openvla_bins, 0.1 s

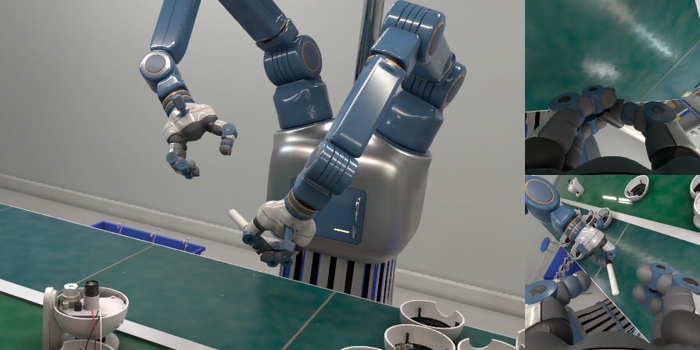R -102 -32 1178, 47 80 -38, -87 49 -5, 50, tips 0 -37 109, 15 36 110, -15 36 110. L 3 137 1151, -50 68 53, -86 -43 -27, 0, tips 0 9 105, 18 -5 105, -19 -17 111. Camera 1281, 9 -97 -24

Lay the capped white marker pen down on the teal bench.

128 127 128 128 128 128 112 128 128 128 128 128 128 128 128 128 128 130 129 118 136 119 0 127 128 128 128 128 128 128 128 128
